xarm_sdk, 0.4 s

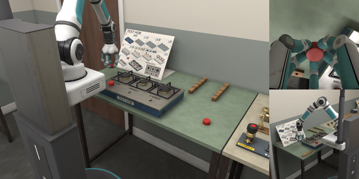R 520 224 102, 0 0 -100, -54 -84 0, 28, tips 0 -21 146, 22 -7 146, 13 19 146, -13 18 146, -20 -6 146. Base. Camera -418 -760 632, 68 57 -47, 63 -77 -3
arm.set_servo_cartesian([520.4, 224.5, 102.2, -179.8, -0.2, -32.9])
arm.set_gripper_position(153)
arm.move_thumb(0.0, -21.2, 145.7)
arm.move_index(21.7, -6.7, 145.6)
arm.move_middle(13.4, 19.0, 146.1)
arm.move_ring(-13.4, 17.8, 145.7)
arm.move_little(-19.9, -6.5, 145.7)
base.move(0.0, 0.0, 0.0)

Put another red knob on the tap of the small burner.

arm.set_servo_cartesian([475.1, 141.4, 127.9, -180.0, 0.0, -42.4])
arm.set_gripper_position(74)
arm.move_thumb(0.0, -6.7, 137.6)
arm.move_index(1.7, -0.7, 134.6)
arm.move_middle(0.4, -1.0, 133.1)
arm.move_ring(0.6, 1.8, 133.8)
arm.move_little(0.8, 0.2, 133.0)
base.move(-0.1, -0.1, 0.0)
